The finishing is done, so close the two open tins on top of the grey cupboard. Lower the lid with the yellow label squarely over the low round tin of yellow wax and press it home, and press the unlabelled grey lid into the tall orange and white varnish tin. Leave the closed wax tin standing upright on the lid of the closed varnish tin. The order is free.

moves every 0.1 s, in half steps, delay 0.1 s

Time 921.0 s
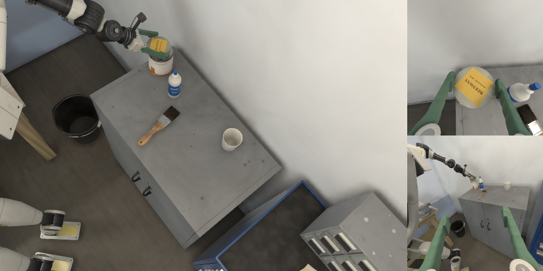C567 R442764231521524595597504477124e363762115 L495791463569565532542500409094e379693440

L508520506
L502522501
hold
L497506500
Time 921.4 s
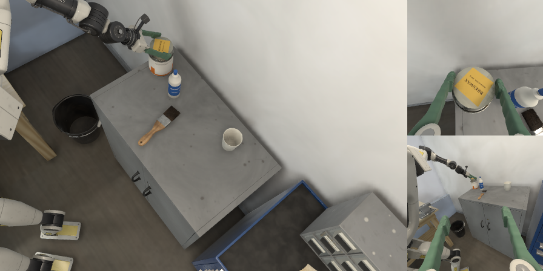C567 R442764231521524595597504477124e363762115 L496795464569565532542500409094e381698442

hold
hold
L497504500
L497502500500502500527
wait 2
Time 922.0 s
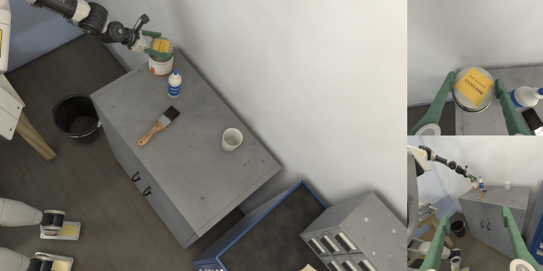C567 R442764231521524595597504477124e363762115 L496795464569565532541500409097e381698442

hold
hold
hold
L498498499
L486488492
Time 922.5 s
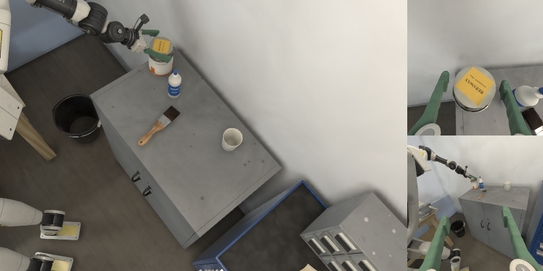C567 R442764231521524595597504477124e363762115 L496795464569565531541500409122e381698442

L471476486
L454464479
L443458473
L434454469e450436471
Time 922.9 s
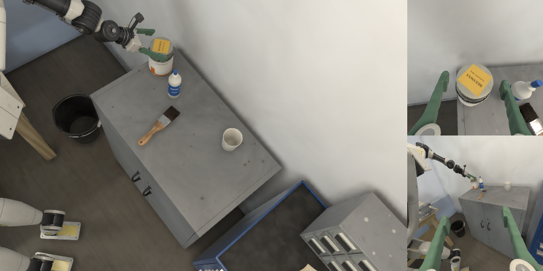C567 R442764231521524595597504477124e363762115 L490791462569565532541500409122e377690439

L429454468e443438466
L429454468
L434458469
L449468475
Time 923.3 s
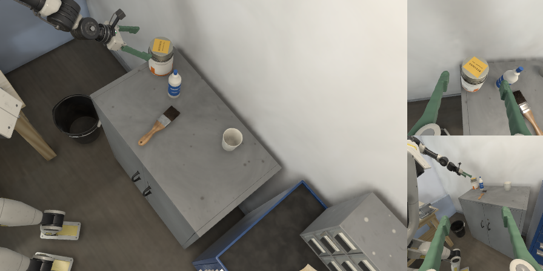C567 R442764231521524595597504477124e363762115 L475780455569565532541500409122e366676432

L465480484
L483492493
hold
hold
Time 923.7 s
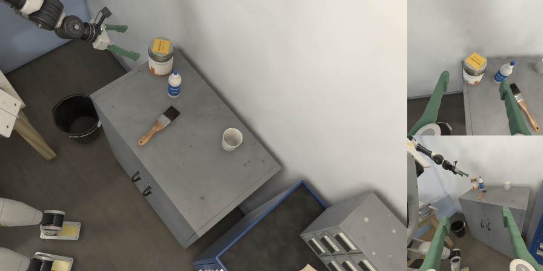C567 R441764231521524595597504477124e363762115 L466775451569565532541500409122e358670426

hold
hold
hold
hold
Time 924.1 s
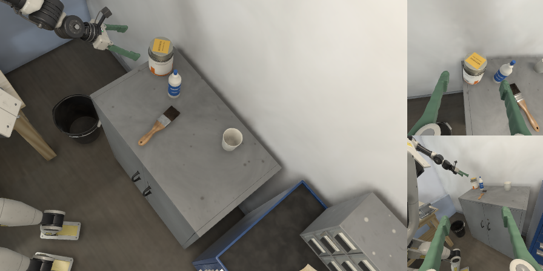C567 R442764231521524595597504477124e363762115 L467775451569565531541500409122e358670426

hold
hold
hold
hold
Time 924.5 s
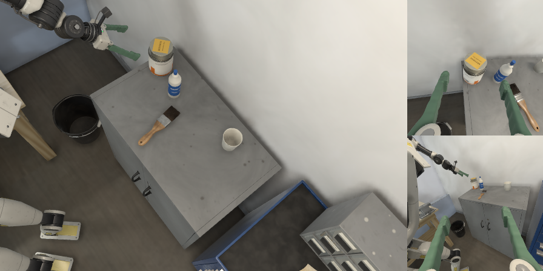C567 R442764231521524595597504477124e363762115 L467775451569565531541500409122e359670426

hold
hold
hold
hold
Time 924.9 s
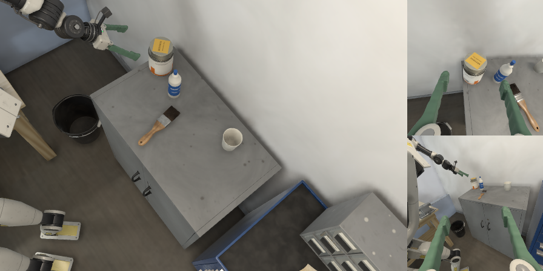C567 R442764231521524595597504477124e363762115 L467775451569565531541500409122e359670426

done
